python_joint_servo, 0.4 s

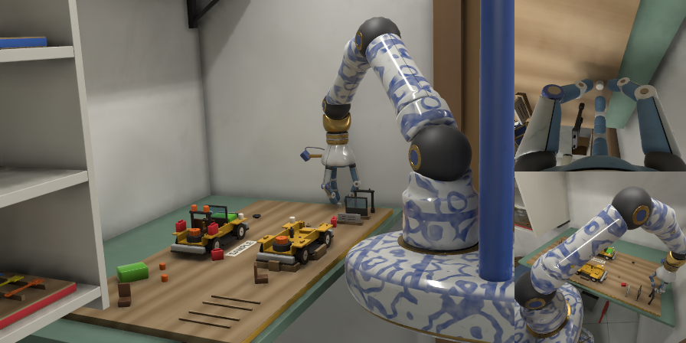R joints 48 44 -1 83 1 53 61, 418 -407 43, 0 0 -100, -35 -94 -1, 25, tips 0 -20 146, 17 11 146, -17 10 147. Torso joints 484. Base. Camera -203 1212 471, 46 -86 -20, -89 -46 -6
arm.servo_j([0.840, 0.775, -0.018, 1.440, 0.024, 0.927, 1.058])
arm.gripper.move(0.025)
arm.move_thumb(0.000, -0.020, 0.146)
arm.move_index(0.017, 0.011, 0.146)
arm.move_middle(-0.017, 0.010, 0.147)
torso.move(0.484)
base.move(0.000, 0.000, 0.000)

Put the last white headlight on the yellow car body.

arm.servo_j([0.837, 0.796, -0.019, 1.446, 0.026, 0.900, 1.058])
arm.move_thumb(0.000, -0.021, 0.146)
arm.move_index(0.018, 0.011, 0.146)
arm.move_middle(-0.017, 0.010, 0.146)
